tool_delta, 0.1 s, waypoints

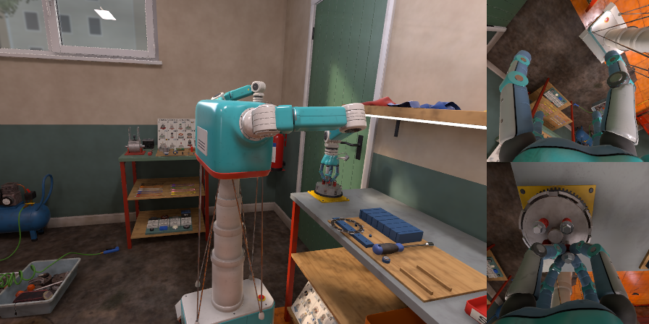R 430 382 1221, 0 100 0, -54 0 -84, 12, tips 0 -13 122, 13 0 122, 0 13 123, -13 0 123. L 89 152 1602, 0 100 0, 36 0 -93, 126, tips 0 73 123, 73 0 123, 0 -73 123, -73 0 123. Base. Camera 482, 1 24 97, 100 -3 0

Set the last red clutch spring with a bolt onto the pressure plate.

R500500506500500500488t500503498i493500497m500492496r509500496 L500500500500500500500 B500500500
